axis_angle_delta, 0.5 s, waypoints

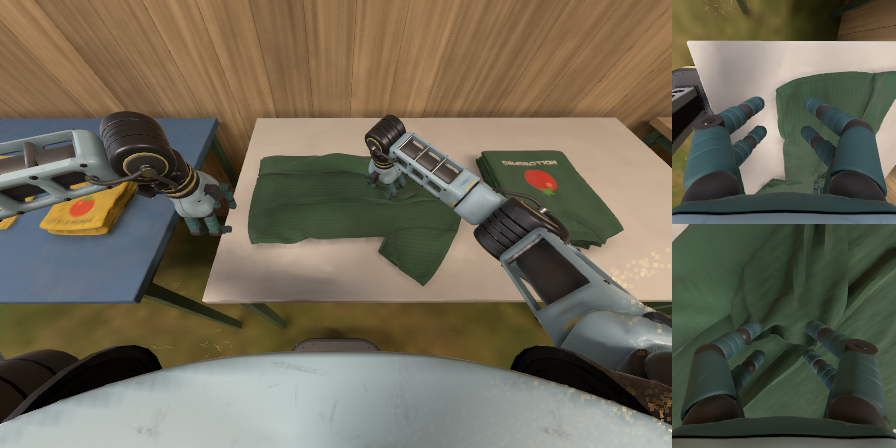R 588 -150 47, 20 -20 -96, -71 -71 0, 45, tips 19 -31 131, 19 31 131, -19 31 131, -19 -31 131. L 399 255 161, 18 0 -98, 98 -1 18, 40, tips 18 28 131, 19 -28 131, -19 -28 131, -19 28 131. Base. Head 0 58. Camera 123 1 574, 53 0 -85, 0 -100 0

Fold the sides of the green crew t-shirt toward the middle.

right position: -0.6 0.4 1.5; rotation: -0.01 0.95 -0.30 0.2; gripper: 4.5; thumb: 0.0 -0.1 0.0; index: 0.0 0.0 0.0; middle: 0.0 0.0 0.0; ring: 0.0 0.0 0.0
left position: 0.0 0.0 0.0; rotation: 0.58 0.81 0.05 0.1; gripper: 4.0; thumb: 0.0 0.0 0.0; index: 0.0 -0.1 0.0; middle: 0.0 0.0 0.0; ring: 0.0 0.1 0.0
base: 0.0 0.0 0.0
head: 0.0 -0.1
